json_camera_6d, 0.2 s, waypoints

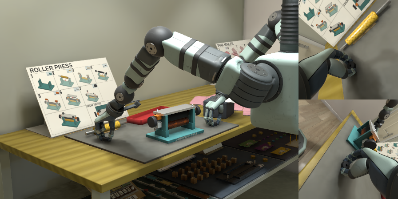R 270 98 1718, 1 98 22, -85 12 -51, 18, tips 13 24 104, 20 54 105, 5 56 105, -8 37 46. L -161 143 1549, 1 98 21, 85 10 -51, 18, tips 13 -25 104, 20 -55 105, 5 -56 104, -8 -37 46. Base. Camera 493, -2 -98 -22
{"right": {"position": [0.270, 0.098, 1.718], "rotation": [0.527, 0.181, -0.830, -0.850, 0.121, -0.513], "gripper": 0.018, "thumb": [0.013, 0.024, 0.104], "index": [0.020, 0.054, 0.105], "middle": [0.005, 0.056, 0.105], "ring": [-0.008, 0.037, 0.046]}, "left": {"position": [-0.161, 0.143, 1.549], "rotation": [0.519, -0.185, 0.834, 0.855, 0.096, -0.510], "gripper": 0.018, "thumb": [0.013, -0.025, 0.104], "index": [0.020, -0.055, 0.105], "middle": [0.005, -0.056, 0.104], "ring": [-0.008, -0.037, 0.046]}, "base": [0.000, 0.000, 0.000]}

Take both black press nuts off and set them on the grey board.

{"right": {"position": [0.269, 0.099, 1.718], "rotation": [0.529, 0.180, -0.829, -0.849, 0.122, -0.514], "gripper": 0.019, "thumb": [0.013, 0.023, 0.104], "index": [0.020, 0.056, 0.105], "middle": [0.005, 0.057, 0.105], "ring": [-0.008, 0.037, 0.046]}, "left": {"position": [-0.160, 0.144, 1.549], "rotation": [0.519, -0.185, 0.835, 0.855, 0.094, -0.511], "gripper": 0.019, "thumb": [0.013, -0.024, 0.104], "index": [0.020, -0.056, 0.105], "middle": [0.006, -0.057, 0.105], "ring": [-0.008, -0.036, 0.047]}, "base": [0.000, 0.000, 0.000]}
